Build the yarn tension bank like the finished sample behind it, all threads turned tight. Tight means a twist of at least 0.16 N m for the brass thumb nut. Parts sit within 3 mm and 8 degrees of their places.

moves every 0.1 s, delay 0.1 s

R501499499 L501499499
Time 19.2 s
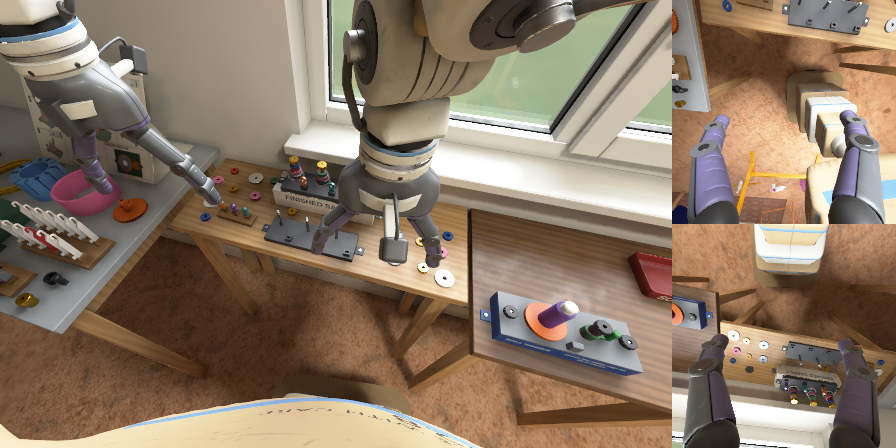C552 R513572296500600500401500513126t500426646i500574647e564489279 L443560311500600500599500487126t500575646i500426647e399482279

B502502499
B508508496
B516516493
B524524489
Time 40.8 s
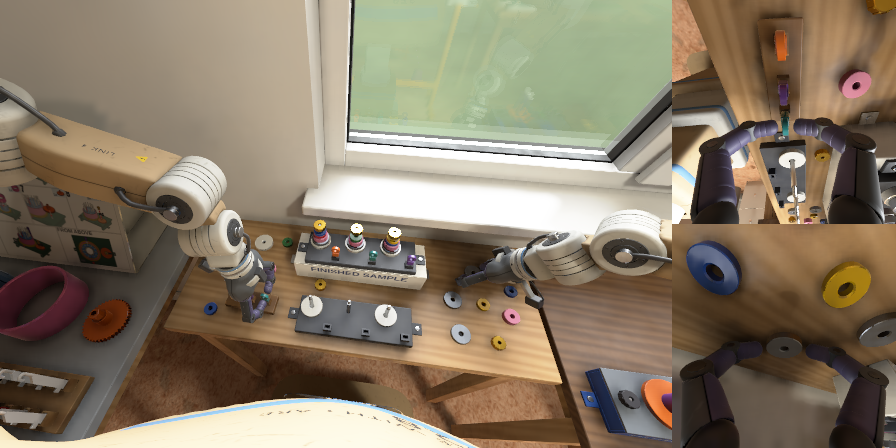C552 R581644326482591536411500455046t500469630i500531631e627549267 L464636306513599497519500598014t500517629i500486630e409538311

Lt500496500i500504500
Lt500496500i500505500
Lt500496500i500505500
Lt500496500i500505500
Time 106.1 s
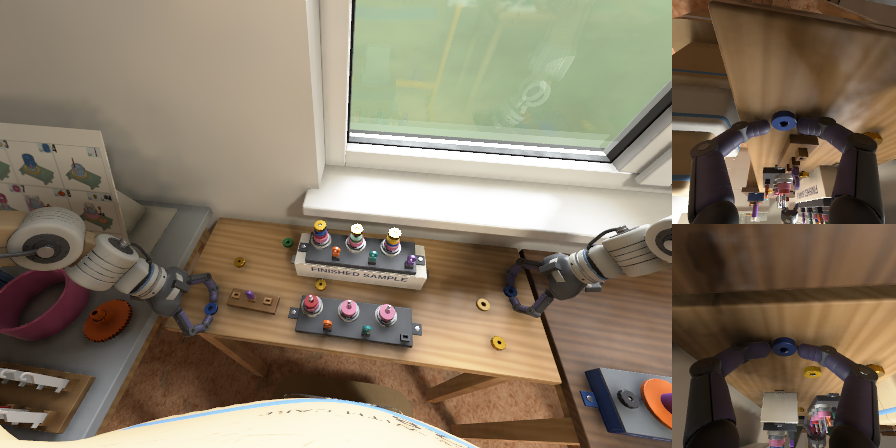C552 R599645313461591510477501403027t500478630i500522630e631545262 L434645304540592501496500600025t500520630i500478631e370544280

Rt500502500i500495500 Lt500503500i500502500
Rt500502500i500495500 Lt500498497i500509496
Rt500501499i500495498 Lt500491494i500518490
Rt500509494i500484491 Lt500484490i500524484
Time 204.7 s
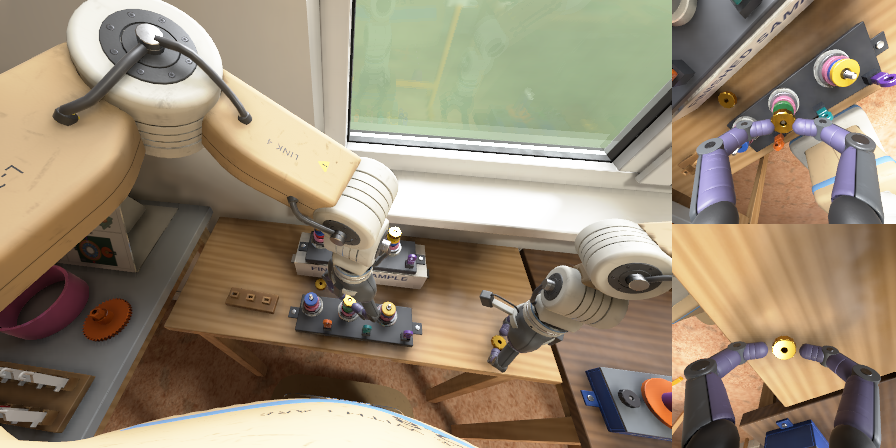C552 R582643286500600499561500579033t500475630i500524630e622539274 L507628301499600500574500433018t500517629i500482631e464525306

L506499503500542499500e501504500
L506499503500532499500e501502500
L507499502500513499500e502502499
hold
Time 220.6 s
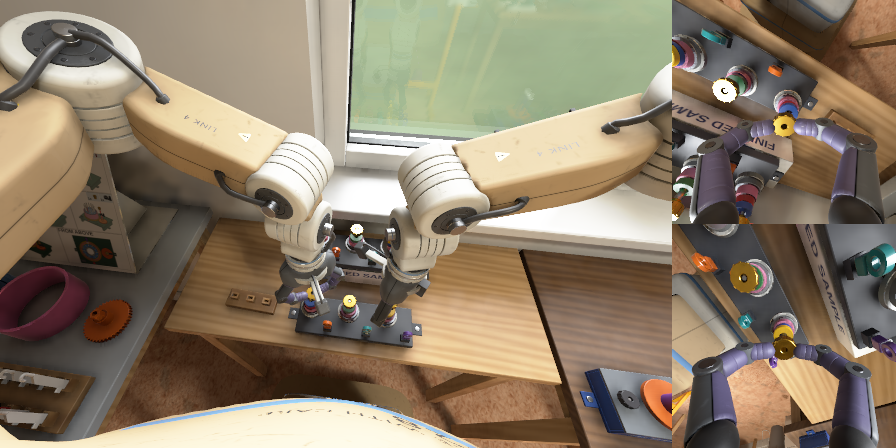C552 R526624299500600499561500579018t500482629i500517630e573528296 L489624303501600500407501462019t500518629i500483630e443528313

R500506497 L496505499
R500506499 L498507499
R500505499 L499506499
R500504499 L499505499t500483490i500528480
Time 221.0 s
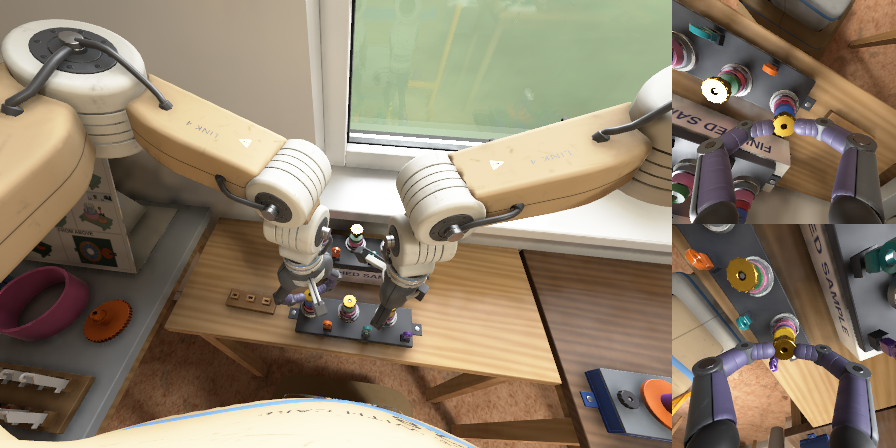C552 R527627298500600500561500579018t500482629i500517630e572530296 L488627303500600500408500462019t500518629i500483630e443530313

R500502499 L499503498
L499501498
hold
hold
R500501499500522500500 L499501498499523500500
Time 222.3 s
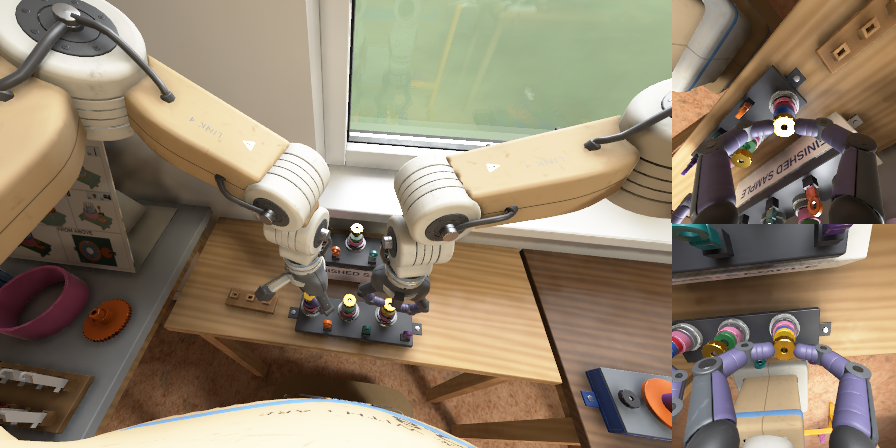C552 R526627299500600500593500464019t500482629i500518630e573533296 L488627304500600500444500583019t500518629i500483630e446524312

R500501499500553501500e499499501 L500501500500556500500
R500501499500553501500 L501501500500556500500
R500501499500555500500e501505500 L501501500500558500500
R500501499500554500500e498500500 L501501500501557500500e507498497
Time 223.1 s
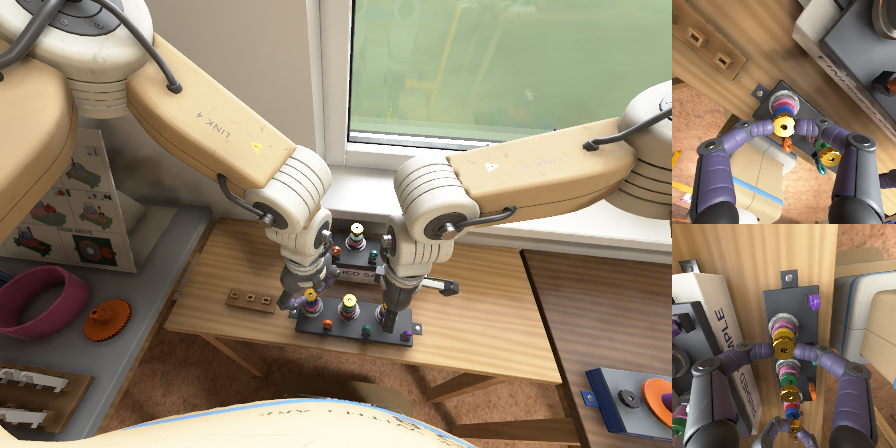C552 R526628299500600500455500411019t500482629i500517630e573533296 L488628304499600500592501539019t500518629i500483630e451517309

R500501499501554501500e500500500 L502501499500557500500e500504501
R501501499501553501500 L502501498500556500500
R500501499500554500500e500503500 L501501498499558500500e500504501
R501501499499553500500e499499500 L501501498499557500500
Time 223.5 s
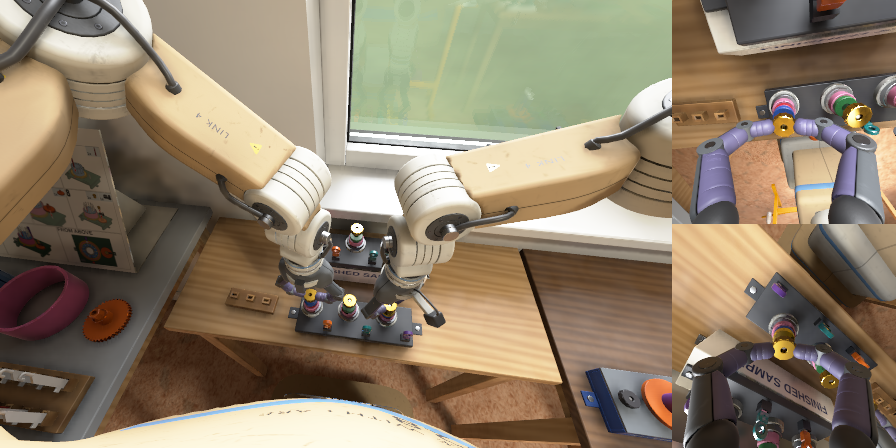C552 R526627299500600501405500468019t500482629i500517630e573534296 L488628304499600500591501459019t500518629i500483630e451517309

R501501499500554500500 L501501498499558499500e499504501
R500501499501553500500e499501500 L501501498500556499500
R500501498500554500500e499500500 L501501498500552500500
R500501498500554501500 L501501497500534500500
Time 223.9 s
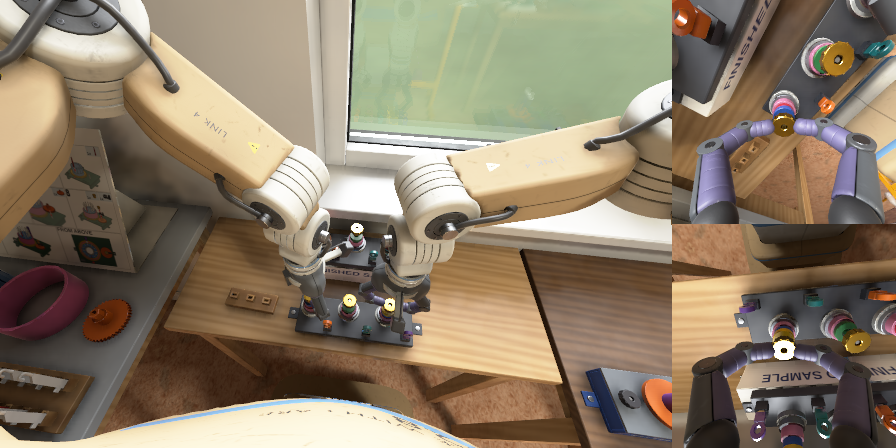C552 R526627299500600501406500535019t500482629i500517630e573533296 L488628304500600500540500409019t500518629i500483630e451517309

R500501498500550501500 L501501497499514500500
R500501498500533500500
hold
L501501497500500500500
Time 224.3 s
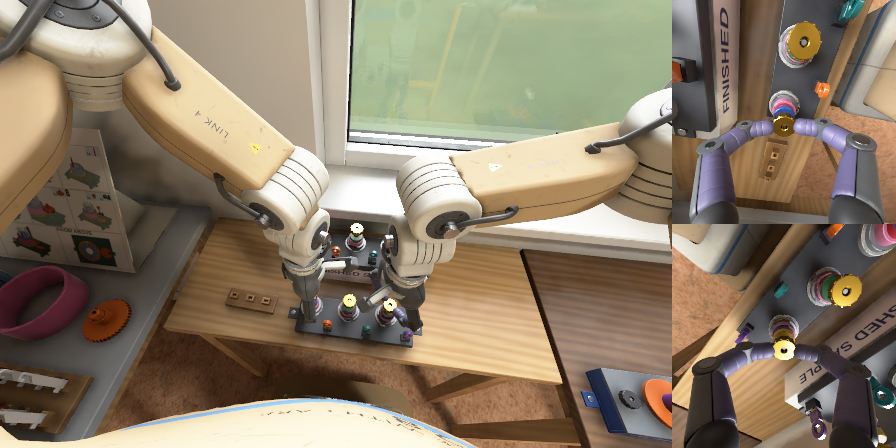C552 R527627299500600500448500585019t500482629i500517630e574536296 L488627304500600500511500401019t500518629i500483630e452515308

hold
Rt500513492i500478486 Lt500487493i500523486
R500501499500498500500t500505498i500491497 L501501497500497500500t500495498i500509496
R500501499500491500500t500499500i500501500 L501501497500491500500t500501500i500499500
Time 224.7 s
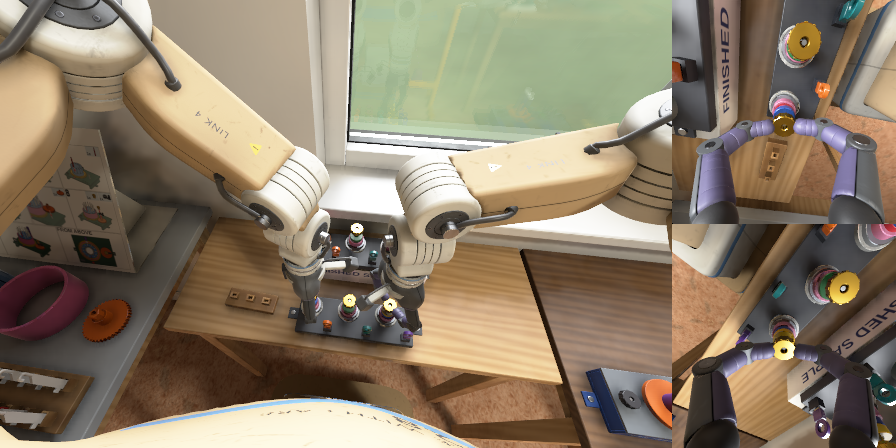C552 R527627299500600500448500586019t500482629i500517630e574536296 L488627303500600500513500401019t500518629i500483630e452515308

R500501499500473500500t500497500i500503500 L501501498500473500500t500504500i500497500
R499500499500455500500t500496500i500504500e496491500 L501500498500455500500t500505500i500497500
R499499499500446500500 L501499499500446500500i500498500
R499498499500445500500 L500499499500445500500t500501500
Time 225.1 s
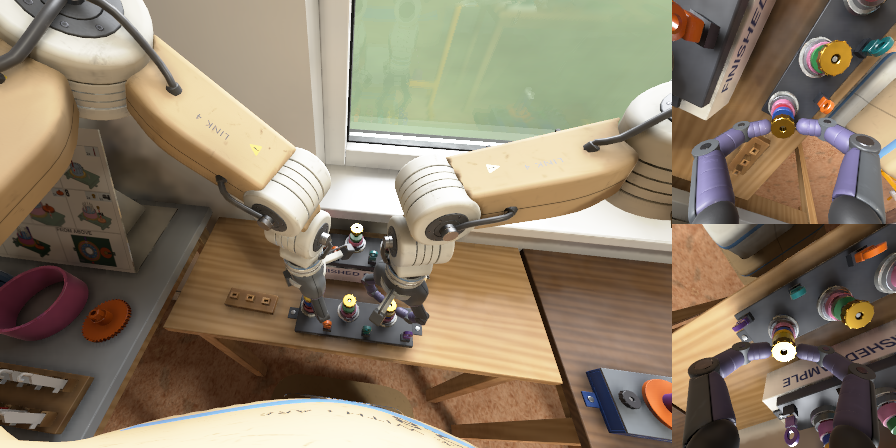C552 R526628299500600500415500553025t500478629i500520630e573534296 L488628303500600500556500417026t500522629i500479630e451518309

R500498499500445500500i500501500e495487499 L500499499500445500500
R500498499501445499500t500499501 L500498500501445500500
R500498499500444499500 L500498500501444500500
R500499499500445500500 L500499499501445500500i500499500
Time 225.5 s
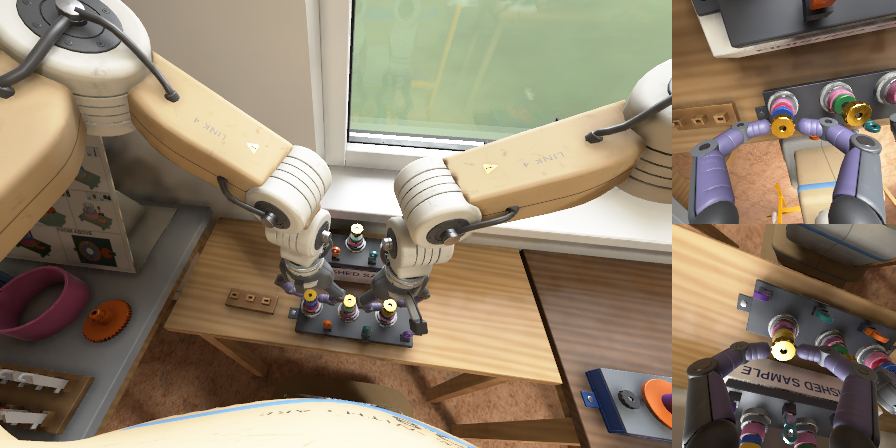C552 R526628299500600501403501475028t500477630i500522630e571529296 L488628303500600500599500483027t500522629i500478630e448523311

R500498499500444500500i500501500 L500499499500444500500
R500498498500445500500e493489498 L500498499500445500500t500500501
R499498498500446500500 L499498499501446500500
R500498498500445500500 L499499499501445500500
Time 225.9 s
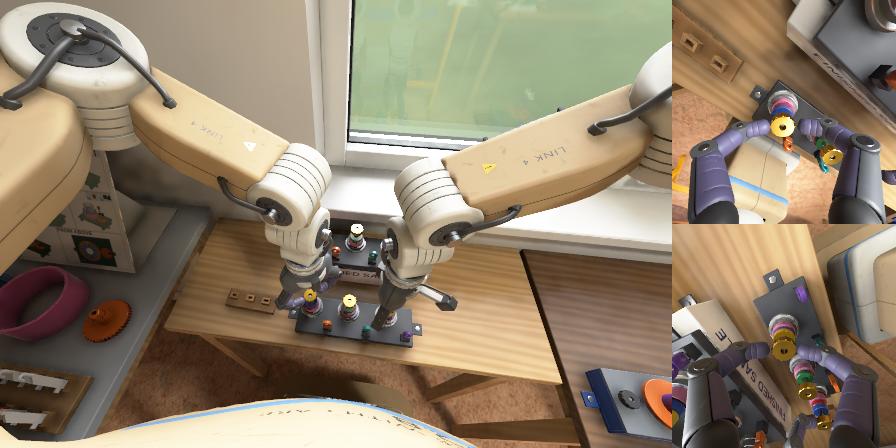C552 R526628298500600501461500408029t500477630i500522630e568523295 L488628304500600500573500568028t500523629i500478630e444528313

R500498499500444499500 L500499499500444500500e497507501
R501499499500445499500 L500498499500445500500
R501499499500445500500e492489497 L500498499500445500500t500501500
R500498499500445500500e495492498 L500498499500445500500
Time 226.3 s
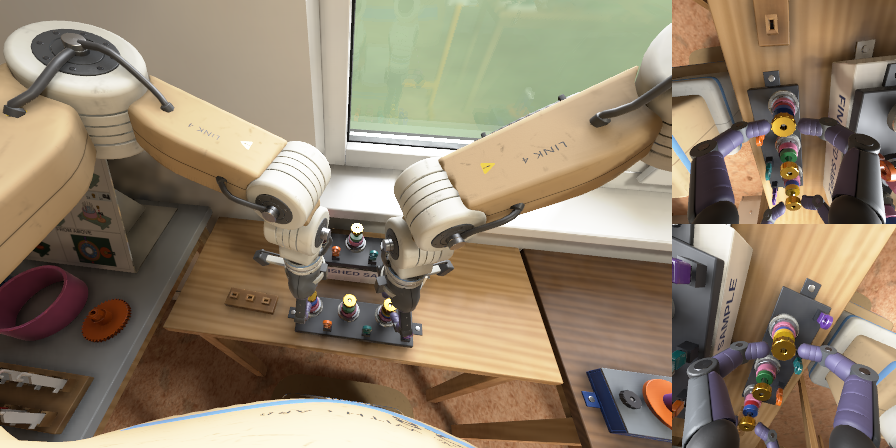C552 R526627298500600500531500405029t500477630i500523630e566520294 L488627303500600500510500599028t500523630i500478630e443530313

R500498499500444500500e498496499 L500499499500444500500
R500498499500445500500e503502501 L500499499500445500500e500501501
R501498499500445500500 L500498498500445500500
R501499499500445500500e499499500 L500498498500445501500e501498501
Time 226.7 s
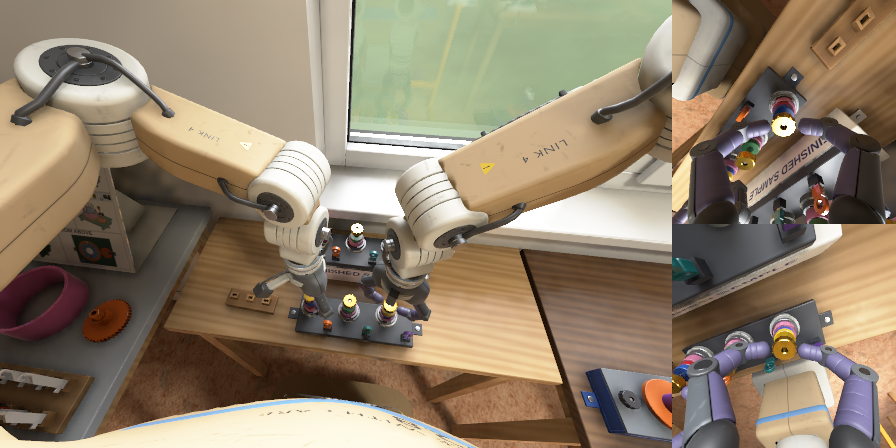C552 R526627298500600500591500458029t500477630i500523630e565518294 L488627304500600500434500575029t500523630i500478630e442533313

R500499499500444500500e501502500 L500499499500444500500e503498499
R500498499500444500500 L501498500501444500500
R500498499500444500500e502503501 L500498499500444500500e499500501
R500498500500444500500 L500498499500444500500e500499500
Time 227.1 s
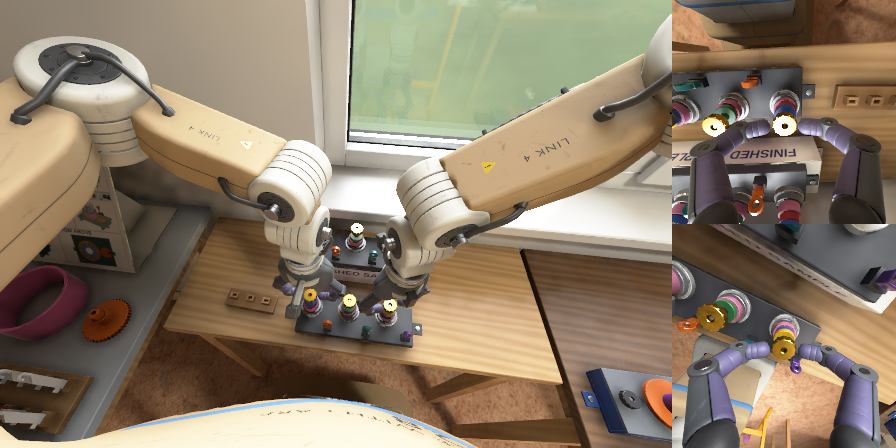C552 R526627298500600500593500538029t500477630i500523630e564517294 L488627303500600500400500503029t500523630i500478630e442533313

R500499500500445500500e499501500 L500499499500445500500
R500498499501449500500e500501500 L500499498500449500500
R500499499500467500500 L500498499500467500500
R500499499500488500500 L500498499501488500500
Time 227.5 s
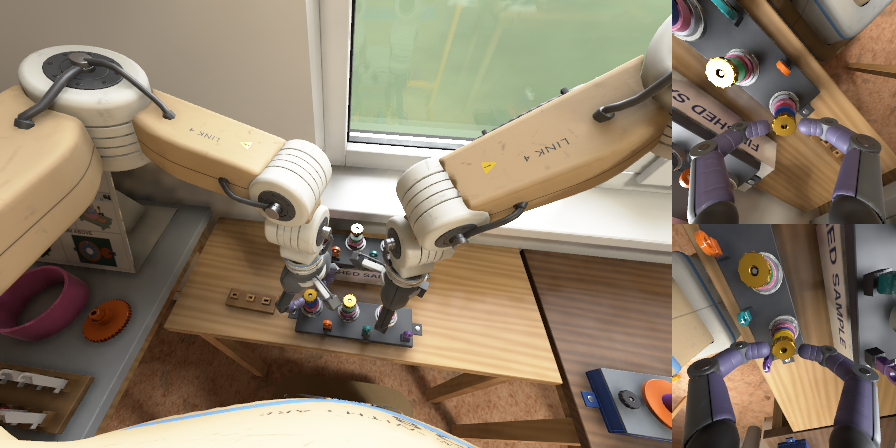C552 R526627299500600500539500592029t500477630i500523630e565517294 L488627304500600499427499432029t500523630i500478630e442535313

R500499499
L500499499
Rt500505500i500495500 L500499499500501500500t500495500i500505500
R500499499500503500500 L500499499500503500500
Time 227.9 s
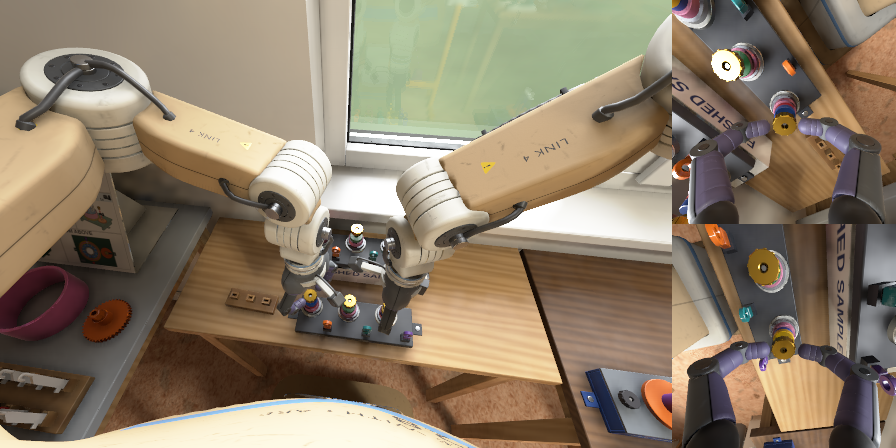C552 R526627299500600500537500593029t500477630i500523630e564517294 L488627304500600500428500430029t500523630i500478630e442535313

R500499499500506500500t500505500 L500499499500505500500i500505500
Rt500498500i500495501 L500499499500504500500t500502500i500505500
Rt500501498i500495498 Lt500499499i500505498
Rt500509494i500484491 Lt500491495i500516491
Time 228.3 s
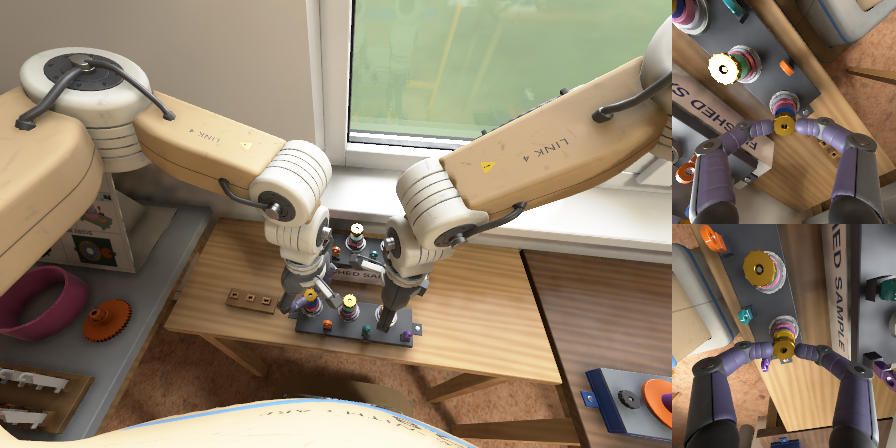C552 R526627299500600500542500591022t500480630i500518631e565517294 L488627304500600500425500434022t500521630i500482631e442535313

R500499498500504500500t500517490i500476483 L500499499500504500500t500483490i500524483
R500499498500523500500t500518490i500475482 L500498498500523500500t500482489i500526481
R500498498500543500500t500519489i500473481 L500498498500543500500t500481489i500527481
R500499499501553500500 L500498499500553500500i500528481e504488500
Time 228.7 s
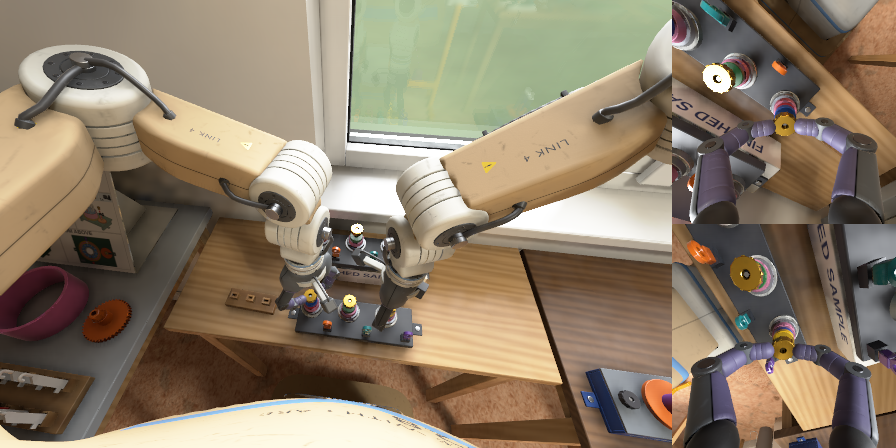C552 R526627298500600500569500573018t500482629i500517630e566519294 L488627303500600500408500461018t500519629i500483630e442534313

R500499499501555500500 L500498499500556500500
R500499499500555500500i500472480 L500499499500555500500
R500499499500556500500 L500499499500555500500
R500499499500556500500e505509502 L500499499500555500500e504490498
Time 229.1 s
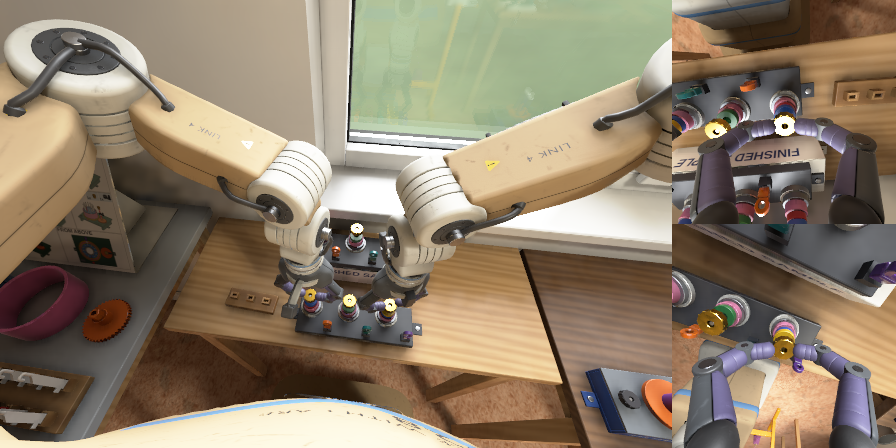C552 R526627299500600500600500509018t500482630i500517630e569523295 L488627303500600500405500532018t500519630i500484630e443530313

R500499498500555500500 L500499499500555500500
R500499498501556500500 L500499499500557500500
R500499498500555500500 L500499499500555500500
R500499499500556500500 L500499499500556500500e506490497
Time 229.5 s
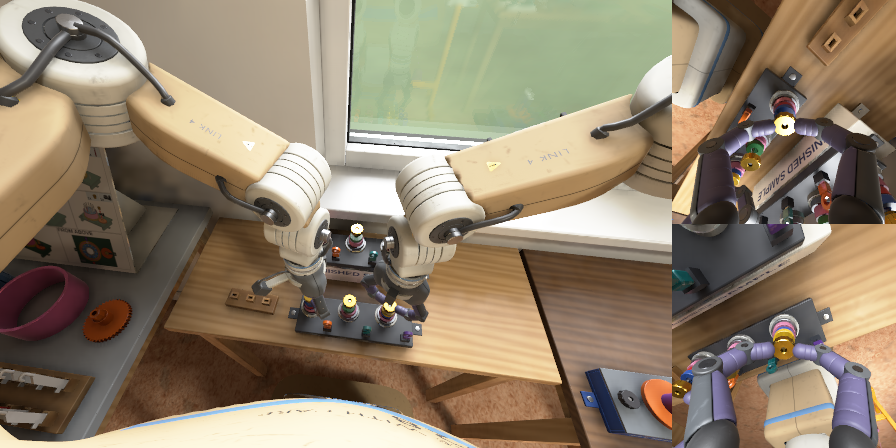C552 R527627298500600500568500427018t500482630i500517630e572529296 L488627303500600500467500594018t500519630i500484630e446525312

R499500499500556500500 L500499499500556500500
R499499499500556500500 L500499499500556500500
R499499499500555500500e503509500 L500499499500555500500e507490496
R499500499500556500500e500503500 L501499499500556500500
